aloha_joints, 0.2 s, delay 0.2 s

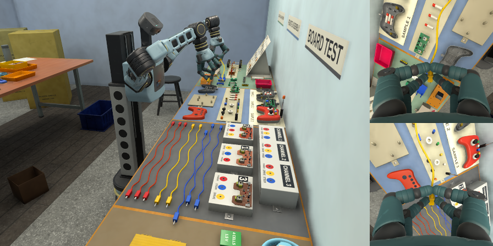R joints 143 53 -106 106 -66 93 -106, 447 -209 208, 31 5 -95, 88 -39 27, 0, tips 19 -4 109, 19 8 109, -19 13 129, -19 -11 130. L joints 141 51 -105 102 -63 94 -106, 450 206 209, 26 -8 -96, -89 -41 -21, 0, tips 19 4 109, 19 -8 109, -19 -14 130, -19 10 130. Torso joints 482. Base. Camera 603 -1431 539, -21 88 -43, 97 22 -1
[2.454, 0.897, -1.840, 1.786, -1.105, 1.648, -1.842, 0.00, 0.019, 0.004, 0.109, 0.019, -0.008, 0.109, -0.019, -0.014, 0.130, -0.019, 0.010, 0.130, 2.487, 0.932, -1.858, 1.852, -1.147, 1.629, -1.852, 0.00, 0.019, -0.004, 0.109, 0.019, 0.008, 0.109, -0.019, 0.013, 0.129, -0.019, -0.011, 0.130, 0.482, 0.000, 0.000, 0.000]

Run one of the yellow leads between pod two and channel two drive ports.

[2.453, 0.895, -1.840, 1.785, -1.105, 1.648, -1.841, 0.00, 0.019, 0.003, 0.108, 0.019, -0.005, 0.108, -0.019, -0.004, 0.127, -0.019, 0.001, 0.127, 2.487, 0.933, -1.858, 1.851, -1.147, 1.629, -1.853, 0.00, 0.019, -0.003, 0.108, 0.019, 0.005, 0.107, -0.019, 0.003, 0.125, -0.019, -0.001, 0.125, 0.482, -0.001, -0.092, 0.000]
